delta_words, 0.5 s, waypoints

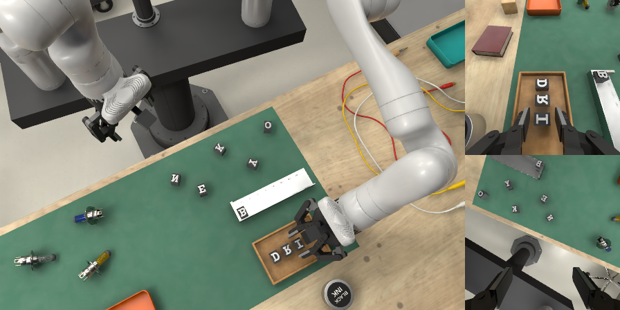R -192 660 315, 9 100 1, -63 6 -77, 85. L 154 819 99, -52 81 -27, -46 0 89, 39. Camera 1717, 0 94 34, 100 0 0

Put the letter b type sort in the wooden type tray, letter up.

R right 0 L left 20 up 24 away 11
